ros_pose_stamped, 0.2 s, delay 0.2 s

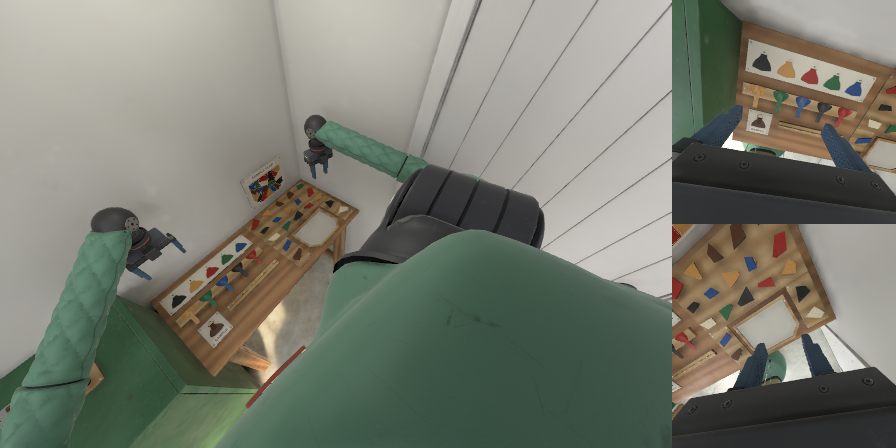R 596 -665 282, -1 0 -100, -34 -94 0, 48. L 763 -36 262, 0 0 -100, 0 -100 0, 110. Base. Camera 105 -68 930, 34 -50 -80, -83 -57 0
right_pose: {position: {x: 0.5965, y: -0.6649, z: 0.2823}, orientation: {x: 0.985, y: -0.173, z: -0.004, w: 0.001}}
right_gripper: {position: 0.0484}
left_pose: {position: {x: 0.7628, y: -0.0361, z: 0.2617}, orientation: {x: -1.000, y: 0.000, z: 0.001, w: 0.001}}
left_gripper: {position: 0.1100}
base: {forward: 0.0000, left: 0.0000, turn_left: 0.000}

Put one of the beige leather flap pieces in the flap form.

right_pose: {position: {x: 0.6396, y: -0.6956, z: 0.1702}, orientation: {x: 0.945, y: -0.327, z: -0.002, w: 0.002}}
left_pose: {position: {x: 0.7629, y: -0.0357, z: 0.2620}, orientation: {x: -1.000, y: 0.000, z: 0.001, w: 0.001}}
